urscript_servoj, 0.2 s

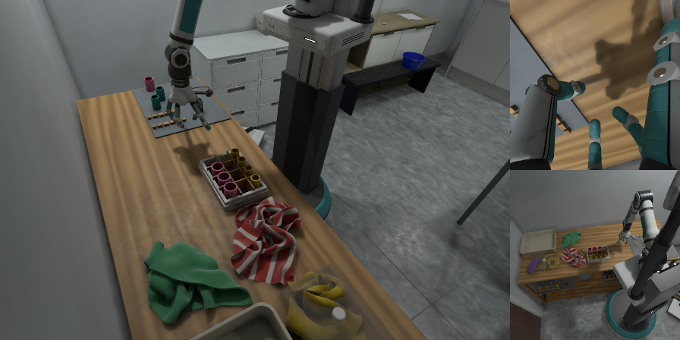R joints 15 55 104 2 21 -10, 538 -128 110, 0 1 -100, 99 -12 0, 54, tips 0 -35 146, 110 -35 132, 20 28 146, -21 28 146, -113 -36 129. Torso joints 867. Base. Camera 1054 738 769, -54 -50 -68, -71 70 5
servoj([0.2686, 0.9578, 1.8148, 0.0285, 0.3691, -0.1777])
rq_move(167)
set_thumb([0.000, -0.035, 0.146])
set_index([0.110, -0.035, 0.132])
set_middle([0.020, 0.028, 0.146])
set_ring([-0.021, 0.028, 0.146])
set_little([-0.113, -0.036, 0.129])
set_torso([0.867])
set_base([0.000, 0.000, 0.0000])

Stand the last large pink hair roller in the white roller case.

servoj([0.3971, 0.9684, 1.7909, -0.0032, 0.3781, -0.2941])
set_index([0.114, -0.036, 0.128])
set_middle([0.021, 0.029, 0.146])
set_little([-0.112, -0.037, 0.129])
